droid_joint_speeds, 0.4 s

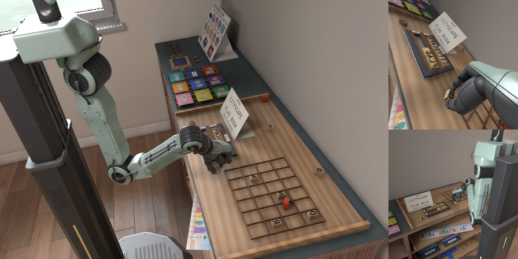R joints 26 -3 130 32 -104 -45, 454 -54 898, 0 0 -100, 84 55 0, 12, tips 19 33 148, 21 75 150, 9 53 80, -13 49 71. Torso joints 644. Base. Camera 280 -1024 1802, 9 81 -58, 98 -19 -12

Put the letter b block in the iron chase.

[-0.72, -0.15, 0.31, -0.59, 0.23, 0.92, 1.00, 0.000, 0.000, 0.000, 0.000, 0.000, 0.000, 0.000, 0.003, -0.005, 0.000, 0.002, -0.005, 0.000, 0.000, 0.000, 0.000]
